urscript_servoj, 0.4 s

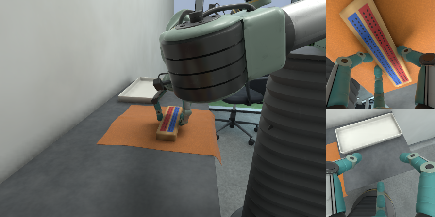R joints 124 21 -122 142 -151 92 40, 460 -95 988, 69 0 -72, -36 -86 -35, 84, tips 0 -50 146, 43 25 147, -43 25 146. L joints 64 48 -70 121 -150 121 45, 428 227 821, 5 2 -100, 95 31 6, 44, tips 0 45 147, 16 -16 143, -17 -16 144. Torso joints 309. Base. Camera 209 730 1060, 43 -83 -36, -88 -47 1
servoj([2.1631, 0.3629, -2.1234, 2.4708, -2.6432, 1.6018, 0.7055]) # right
rq_move(104) # right
set_thumb([0.000, -0.050, 0.146]) # right
set_index([0.043, 0.025, 0.147]) # right
set_middle([-0.043, 0.025, 0.146]) # right
servoj([1.1174, 0.8363, -1.2295, 2.1040, -2.6190, 2.1170, 0.7771]) # left
rq_move(175) # left
set_thumb([0.000, 0.045, 0.147]) # left
set_index([0.016, -0.016, 0.143]) # left
set_middle([-0.017, -0.016, 0.144]) # left
set_torso([0.309])
set_base([0.000, 0.000, 0.0000])

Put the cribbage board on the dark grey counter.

rq_move(103) # right
set_index([0.044, 0.026, 0.147]) # right
set_middle([-0.044, 0.026, 0.147]) # right
servoj([1.1203, 0.8357, -1.2276, 2.1109, -2.6166, 2.1269, 0.7882]) # left
rq_move(202) # left
set_thumb([0.000, 0.028, 0.144]) # left
set_index([0.011, -0.007, 0.140]) # left
set_middle([-0.012, -0.006, 0.141]) # left
